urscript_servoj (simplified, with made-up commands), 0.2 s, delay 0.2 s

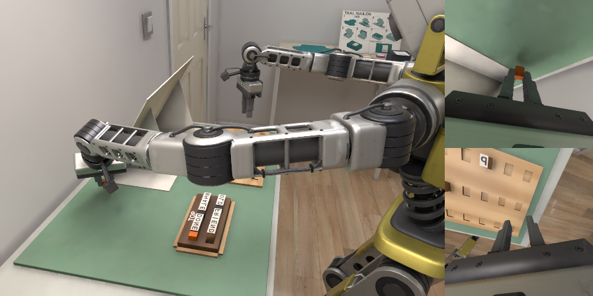R joints 82 13 -74 56 -105 97 -19, 571 -100 97, 0 0 -100, 87 -50 0, 29. L joints 82 52 -93 45 -65 58 -46, 617 443 55, 43 -26 -86, 52 85 0, 17. Torso joints 418. Base. Camera -71 796 570, 56 -67 -49, -75 -66 3
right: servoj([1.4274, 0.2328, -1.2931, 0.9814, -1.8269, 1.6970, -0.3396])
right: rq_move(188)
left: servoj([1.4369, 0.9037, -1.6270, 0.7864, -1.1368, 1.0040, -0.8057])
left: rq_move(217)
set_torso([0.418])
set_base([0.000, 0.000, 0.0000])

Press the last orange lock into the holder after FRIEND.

right: servoj([1.4286, 0.2329, -1.2926, 0.9820, -1.8265, 1.6984, -0.3391])
right: rq_move(187)
left: servoj([1.5612, 1.2008, -1.7010, 1.2567, -1.1916, 1.0166, -0.7222])
left: rq_move(255)
set_base([0.000, 0.000, -0.0002])
